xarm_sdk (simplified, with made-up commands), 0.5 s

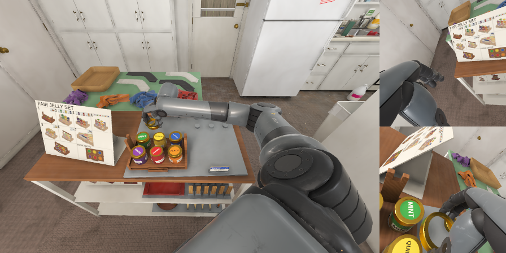R 649 -193 180, 0 0 -100, 90 45 0, 63, tips 17 7 123, 27 87 125, 6 86 124, -13 42 57. L 412 421 446, 0 0 -100, -100 0 0, 96, tips 17 13 122, 29 -106 123, 6 -107 125, -18 -107 121. Base. Head -35 46. Camera 111 -46 693, 57 -40 -72, -57 -82 0
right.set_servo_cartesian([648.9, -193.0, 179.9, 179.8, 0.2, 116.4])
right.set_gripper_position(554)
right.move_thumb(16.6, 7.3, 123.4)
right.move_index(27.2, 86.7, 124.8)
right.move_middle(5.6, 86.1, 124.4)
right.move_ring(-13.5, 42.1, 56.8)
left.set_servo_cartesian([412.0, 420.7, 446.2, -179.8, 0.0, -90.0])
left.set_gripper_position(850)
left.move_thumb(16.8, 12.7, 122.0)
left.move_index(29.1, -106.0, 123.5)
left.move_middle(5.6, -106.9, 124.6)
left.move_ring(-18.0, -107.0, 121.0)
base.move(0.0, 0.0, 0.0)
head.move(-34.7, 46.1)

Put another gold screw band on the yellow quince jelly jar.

right.set_servo_cartesian([652.2, -193.0, 177.6, 180.0, 0.1, 116.4])
right.set_gripper_position(421)
right.move_thumb(18.2, 22.0, 122.6)
right.move_index(26.2, 77.7, 124.6)
right.move_middle(5.6, 78.3, 123.5)
right.move_ring(-13.4, 42.2, 56.8)
left.set_servo_cartesian([415.9, 420.8, 444.6, -180.0, 0.0, -90.0])
base.move(-47.3, 0.1, -0.3)
head.move(-34.7, 46.0)
